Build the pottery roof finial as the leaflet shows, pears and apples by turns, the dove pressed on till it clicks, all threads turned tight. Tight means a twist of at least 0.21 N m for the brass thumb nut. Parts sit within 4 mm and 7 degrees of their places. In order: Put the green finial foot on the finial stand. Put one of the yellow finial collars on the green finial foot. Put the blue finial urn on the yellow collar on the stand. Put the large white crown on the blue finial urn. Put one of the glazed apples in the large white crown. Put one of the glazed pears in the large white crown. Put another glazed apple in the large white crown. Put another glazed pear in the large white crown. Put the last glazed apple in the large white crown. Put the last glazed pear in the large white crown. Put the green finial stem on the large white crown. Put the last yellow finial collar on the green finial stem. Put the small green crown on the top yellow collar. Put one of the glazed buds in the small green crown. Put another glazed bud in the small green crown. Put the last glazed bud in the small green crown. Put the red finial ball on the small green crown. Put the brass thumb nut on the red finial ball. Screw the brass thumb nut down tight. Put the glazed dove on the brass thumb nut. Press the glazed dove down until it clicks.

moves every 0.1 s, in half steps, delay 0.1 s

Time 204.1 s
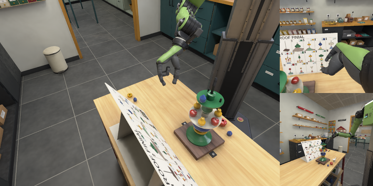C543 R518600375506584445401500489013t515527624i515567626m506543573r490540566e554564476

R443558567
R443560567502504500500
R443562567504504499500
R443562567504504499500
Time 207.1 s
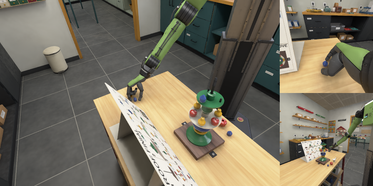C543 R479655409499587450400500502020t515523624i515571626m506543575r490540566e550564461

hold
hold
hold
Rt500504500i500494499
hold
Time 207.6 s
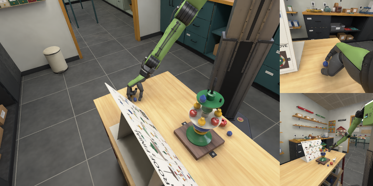C543 R479655409499587450400500502020t515523624i515571626m506543575r490540566e550564460

Rt500504500i500494500
Rt500504500i500496500
Ri500496500
Rt500503500i500495500
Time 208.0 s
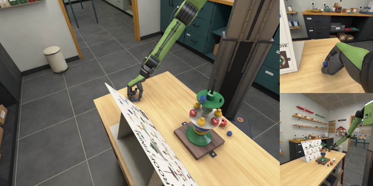C543 R479655409499587450400500502011t515528624i516564625m506543575r490540566e550564460

Rt499504500i500496500
Ri500495500
Rt500501499i500498499
R500500502t500505499i501494498m500500498r500500499
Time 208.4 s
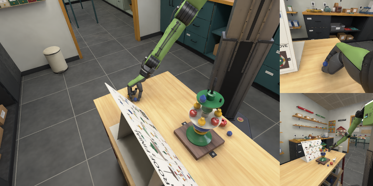C543 R479655409499587450400500502008t515530625i515561626m506543575r490540566e550564460

Rt501510497i502490496m500500497r500500497
Rt500508498i501493498
R500492500t500504499i500497499m500500497r500500497
R500482498m500500497r500500497
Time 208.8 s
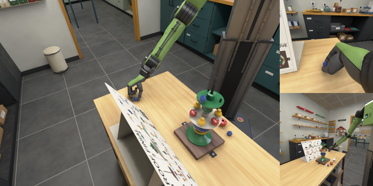C543 R480655409499587450400500502007t515530624i516560625m506543572r490540563e550564461

R500470500m500500497
R502460498m500500497r500501498
R511448492500498502500t501505499i501496499m500500497r500501498
R529436478500492502500t501506499i501494499
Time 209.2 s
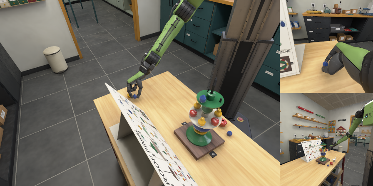C543 R480648409499587450400500502007t515530624i516560625m506544568r490541560e549562469

R549430463500490500500t500507498i501493498m500501498r500501498
R564430452500490500500t500508498i501492498m500501497r500501498
R574434449500490498500t500509497i501491497r500501498
R575438447498490498500t501510497i502490497m500500497r500501498
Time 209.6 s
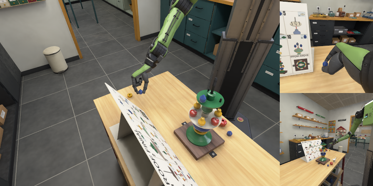C543 R490633401501587451400499496007t516530624i516560625m506545565r490542558e549559481

R577440447498488500500m500500498
R579440446500488500500t501511497i502489496
R577442449500490500500r500500499
R577442449500490500500
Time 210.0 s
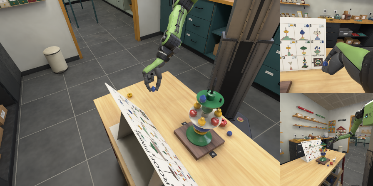C543 R506619389505587451401499488007t516530624i516559625m507545563r490543556e550559484

R577442449500488500500
R577440447498488500500
R577440447498488500500t501509498i501491498
R577440447500486500500t500506499i500495499
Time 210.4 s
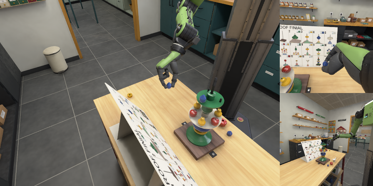C543 R522606378509587451402499480007t516530624i516559625m507545563r490543556e555563481

R577440447500486500500t500505499i500496499m500500501r500500501
R575440447500486498500m500500503r500499502
R575442443500484498500t500506499i501494498
R574448437498480498500t500505499i501495499r500499502
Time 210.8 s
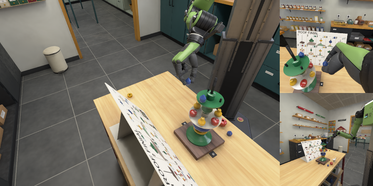C543 R538593367515587452405500470007t516530624i515560626m507544564r490542557e564570471

R564462438500480498500m500500501
R547482449500482500500m500500501
R529498465500488500500r500500501
R512502486500494500500
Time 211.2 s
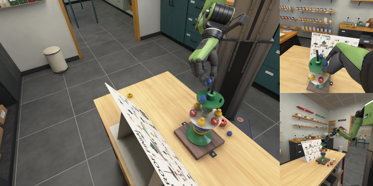C543 R550587356521587455409500458007t516530624i516560626m507544566r490542558e575575456

hold
hold
hold
R500504498501502496500
